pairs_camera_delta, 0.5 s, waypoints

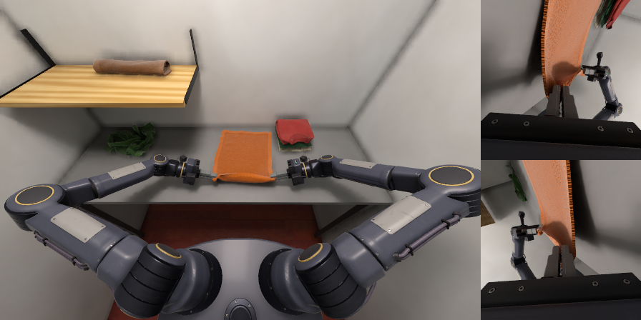R 147 74 710, -93 23 30, 36 76 54, 3. L -119 73 712, 93 23 30, 36 -76 -54, 3. Base. Head 0 52. Camera 1468, 0 -61 -79

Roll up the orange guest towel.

R: position x=+0 y=-1 z=+0 rotation rx=-54.9 ry=+12.0 rz=+17.7 grip=-3 | L: position x=+0 y=-1 z=+0 rotation rx=-54.5 ry=-12.3 rz=-17.4 grip=-2 | base forward=+0 left=+0 turn_left=+0.0 | head pan=+0.2 tilt=-0.1
